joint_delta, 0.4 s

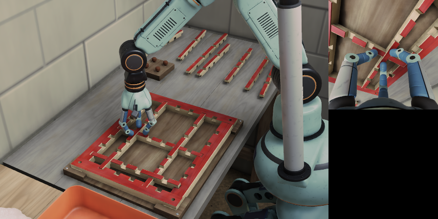R joints -34 19 108 -7 46 38, 355 259 53, -3 0 -100, 100 1 -3, 33, tips 0 -23 147, 22 13 148, -21 12 147. Torso joints 165. Base. Camera -245 1161 889, 40 -71 -58, -87 -49 0

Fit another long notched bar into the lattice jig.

R462527453498525538499i499499499m500500499 B500500500
